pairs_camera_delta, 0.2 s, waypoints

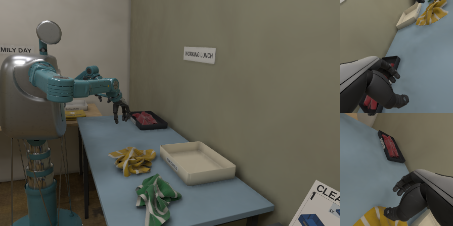R -256 36 1373, -5 97 24, 46 -19 87, 44, tips 15 17 124, 21 77 125, 4 76 125. L -448 -87 1817, -5 97 24, -95 -12 28, 45, tips 15 -17 124, 22 -77 126, 4 -77 126. Base. Camera 551, 5 -97 -24

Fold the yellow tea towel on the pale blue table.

R: position x=+0 y=+0 z=+0 grip=+1 thumb thumb_x=+0 thumb_y=+0 thumb_z=+0 index index_x=+0 index_y=+0 index_z=+0 middle middle_x=+0 middle_y=+0 middle_z=+0 | L: position x=+0 y=+0 z=-1 thumb thumb_x=+0 thumb_y=+0 thumb_z=+0 index index_x=+0 index_y=+0 index_z=+0 middle middle_x=+0 middle_y=+0 middle_z=+0 | base forward=-16 left=-59 turn_left=+0.1
